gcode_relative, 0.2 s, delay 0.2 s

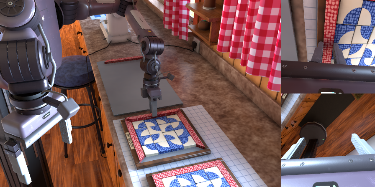R 468 -336 361, 0 0 -100, 0 -100 0, 110. L 420 287 47, 13 -14 -98, 65 -73 19, 22. Base. Camera 826 -625 762, -39 76 -53, 90 44 -2

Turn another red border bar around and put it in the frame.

T2 G91 G1 X-0.1 Y-0.1 Z-3.9 A0.0 B0.0 C0.0 S16.5
